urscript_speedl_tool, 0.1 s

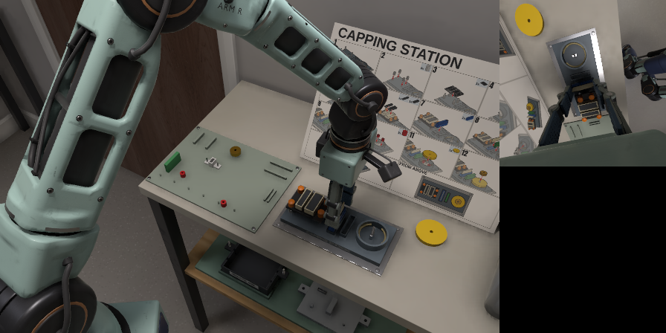R 125 711 530, -1 100 1, -53 1 -85, 49. Base. Camera 775, -5 74 67, 100 6 0

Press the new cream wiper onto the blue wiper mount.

speedl(in_tool([0.000, 0.000, -0.020, 0.00, 0.00, 0.00]), a=5)
rq_move(183)
set_base([0.000, 0.000, 0.00])
